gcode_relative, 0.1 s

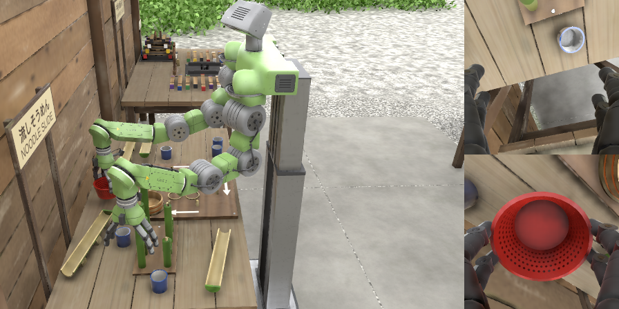R 627 -70 103, 1 0 -100, -64 77 0, 103, tips 19 -61 148, 18 57 147, -18 59 147, -18 -58 147. L 454 458 208, 0 0 -100, -95 30 0, 126, tips 18 74 147, 18 -74 147, -18 -74 147, -18 74 147. Base. Camera 253 1528 1086, -9 -88 -47, -100 8 3

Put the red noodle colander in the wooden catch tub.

T1 G91 G1 X-20.2 Y7.0 Z9.8 A0.0 B0.0 C0.0 S87.5
